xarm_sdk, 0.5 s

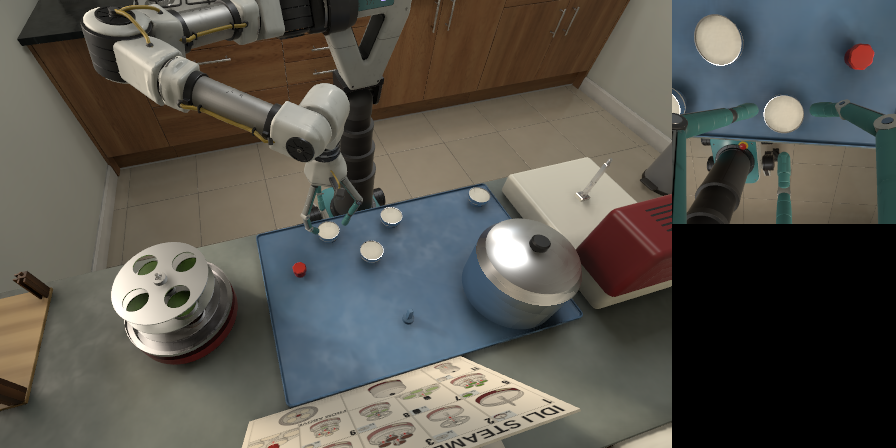R 420 -258 76, 0 0 -100, -52 -86 0, 65, tips 0 -39 199, 34 19 200, -34 20 199. Base. Camera 922 -424 734, -58 21 -79, 36 93 -1
arm.set_servo_cartesian([420.1, -257.9, 76.5, 179.9, 0.2, -31.2])
arm.set_gripper_position(317)
arm.move_thumb(0.0, -38.9, 199.5)
arm.move_index(33.7, 19.4, 199.7)
arm.move_middle(-33.9, 19.7, 199.5)
base.move(0.0, 0.0, 0.0)

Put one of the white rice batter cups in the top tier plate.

arm.set_servo_cartesian([420.3, -258.9, 59.0, 180.0, 0.3, -31.0])
arm.set_gripper_position(316)
arm.move_thumb(0.0, -38.7, 199.6)
arm.move_index(33.3, 19.0, 199.8)
arm.move_middle(-34.3, 19.7, 200.0)
base.move(0.0, 0.1, 0.0)
